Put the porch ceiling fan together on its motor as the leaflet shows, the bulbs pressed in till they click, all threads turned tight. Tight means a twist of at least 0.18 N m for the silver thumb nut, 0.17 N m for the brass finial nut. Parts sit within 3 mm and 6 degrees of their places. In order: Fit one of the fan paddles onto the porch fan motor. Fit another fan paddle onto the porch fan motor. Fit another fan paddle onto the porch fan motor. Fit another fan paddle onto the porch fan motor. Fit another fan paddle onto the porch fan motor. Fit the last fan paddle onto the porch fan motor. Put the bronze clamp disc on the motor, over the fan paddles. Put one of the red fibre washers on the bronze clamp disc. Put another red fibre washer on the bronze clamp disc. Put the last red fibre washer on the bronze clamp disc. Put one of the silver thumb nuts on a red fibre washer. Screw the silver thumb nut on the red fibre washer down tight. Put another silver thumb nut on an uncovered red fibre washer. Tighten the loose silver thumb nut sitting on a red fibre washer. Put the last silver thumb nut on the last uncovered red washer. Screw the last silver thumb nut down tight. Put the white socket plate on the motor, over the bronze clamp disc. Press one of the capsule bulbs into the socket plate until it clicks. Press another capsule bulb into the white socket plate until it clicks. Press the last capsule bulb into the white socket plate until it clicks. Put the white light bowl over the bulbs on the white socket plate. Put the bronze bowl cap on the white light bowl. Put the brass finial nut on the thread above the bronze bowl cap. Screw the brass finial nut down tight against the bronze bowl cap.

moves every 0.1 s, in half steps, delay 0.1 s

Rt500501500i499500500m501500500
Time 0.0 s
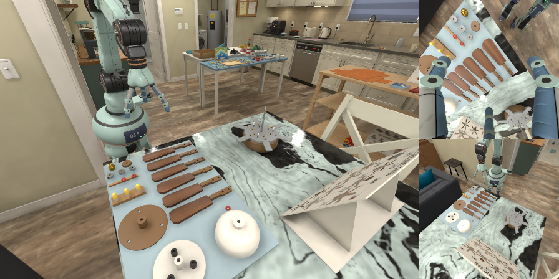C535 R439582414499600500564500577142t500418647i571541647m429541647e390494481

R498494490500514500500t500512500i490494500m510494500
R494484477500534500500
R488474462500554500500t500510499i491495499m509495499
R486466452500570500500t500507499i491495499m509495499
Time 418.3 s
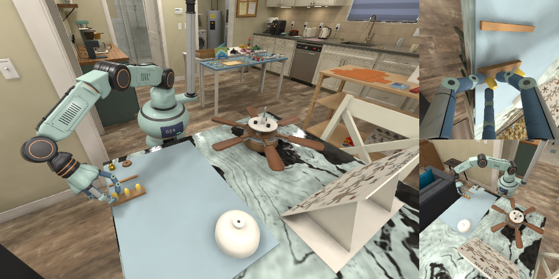C535 R415638355554584506584446506027t500481645i520511647m481511647e407557429

R498494500t500494502
R498488500
R500482500t500499500
R502474500t500502499
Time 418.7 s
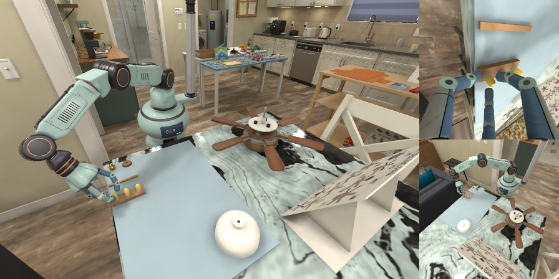C535 R415636355554584506584446505031t500475647i520511647m481511647e407556429

R502470500499500511500
R504472499498500525500t500502500
R508474500497500536500t500501500
R510478499496500540500
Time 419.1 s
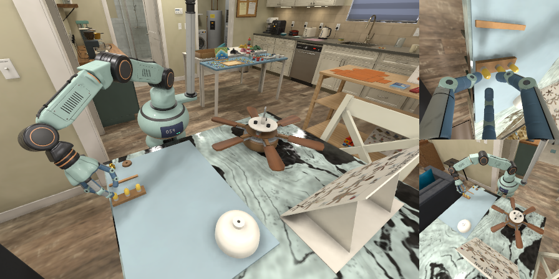C535 R415630355543590505590457506029t500477647i520511647m481511647e411549431

R510480499494500543500
R508482500494500543500
R508484500495500538500
R508488500498502532500
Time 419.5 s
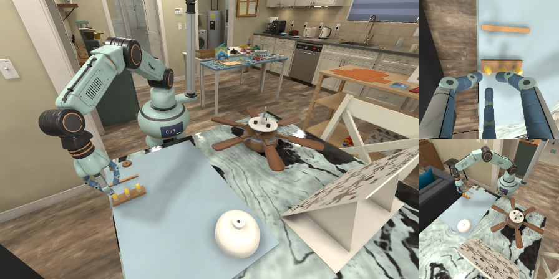C535 R416626355514599501599486507029t500477647i520511647m481511647e421537434

R504492501500500523500
R502496500499500511500
hold
hold
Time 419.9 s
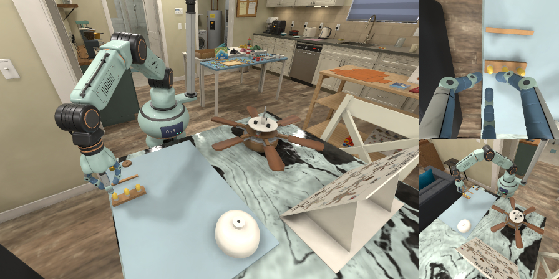C535 R416624355500600500600500507029t500477647i520511647m481511647e427534436

hold
hold
R501522504t500503499i497498499m503498499
R501542506t500506498i492496497m508495497
R502548501t500502499i497498499m503498499
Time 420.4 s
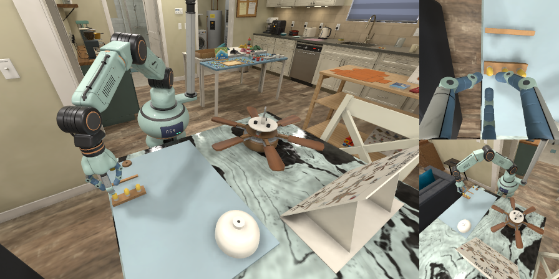C535 R417628355500600500600500507026t500479646i518510646m482510646e427534436

R502540500t500499501i501501501m498501501
R500534502
R498524500m497502501
R500512500
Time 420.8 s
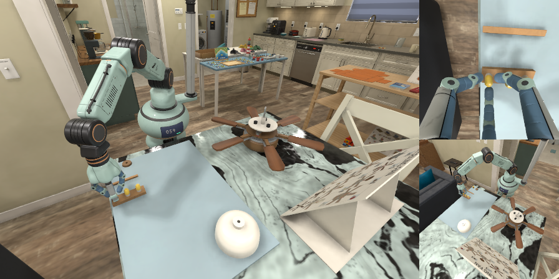C535 R417636355500600500600500507025t500479647i517510646m482510647e427537434

hold
R500500500
hold
Rt500505500i496497500m504498500
hold
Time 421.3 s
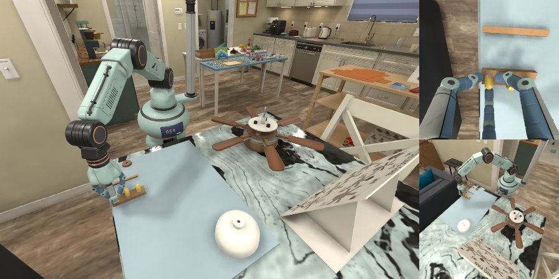C535 R417637355500600500600500507026t500479647i518510647m482510647e427538434

Rt500506500i496497500m504498500
Rt500506500i495498500m504497500
Rt500505500i495498500m504497500
Rt500505500i495498500m505497500
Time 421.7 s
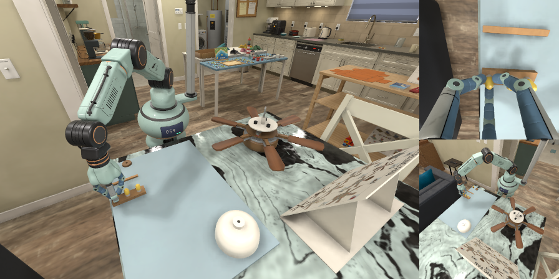C535 R417637355500600500600500507014t500486647i513507647m486508647e427538434

Rt500503498i496498498m504498498
Rt500507495i491495494m509495494
Rt500511494i487492491m514492491
Rt500511494i487492491
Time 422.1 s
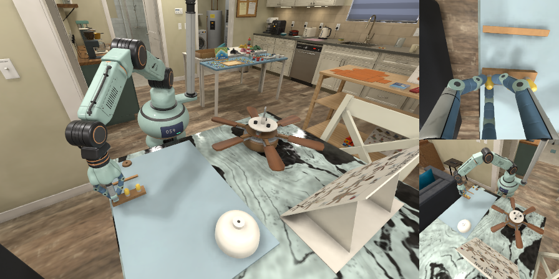C535 R417637355500600500600500507011t500487646i512507647m487507647e427538434

Ri487492492
hold
hold
R500488500t500510495
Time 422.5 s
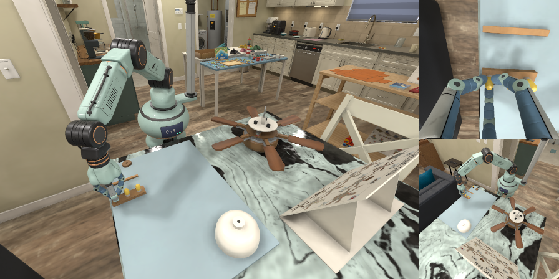C535 R417637355500600500600500507010t500488646i511506646m487507646e427538434

R502472500
R507444504500498500500
R517422510500494500500
R546422525500484500500
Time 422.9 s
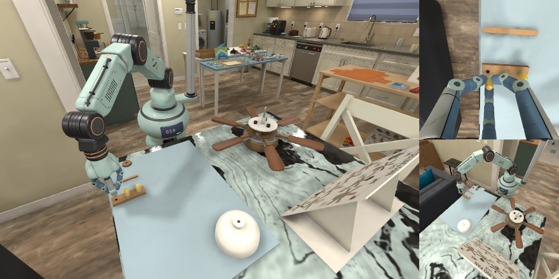C535 R418628356500600499600500508010t500488646i511506646m487507646e427535435

R574436541502476501500
R596452552502470501500
R603466556500468500500
R606472560500466500500
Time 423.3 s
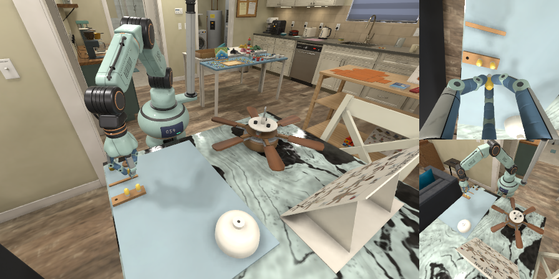C535 R435615365500600500596500527010t500488646i511506646m487507646e435522444

R606472560502464500500
R608472559502464500500
R607472557502466500500
R610472559502466500500
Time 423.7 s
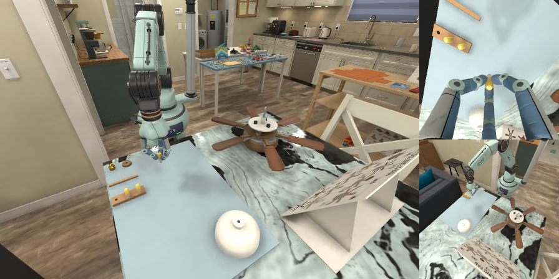C535 R458609378499600499586501551010t500488646i511506646m487507646e444513456

R608472559501466498500
R608472559501466498500
R606472560502466500500
R606472560502466500500
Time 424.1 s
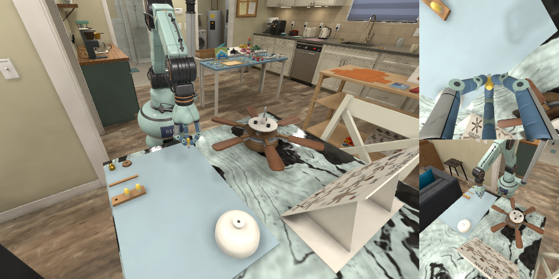C535 R482603391500600500569501572010t500488646i511506646m487507646e452507465

R606472560501466498500
R607472557500466498500
R608474559500466500500
R608474559502464500500
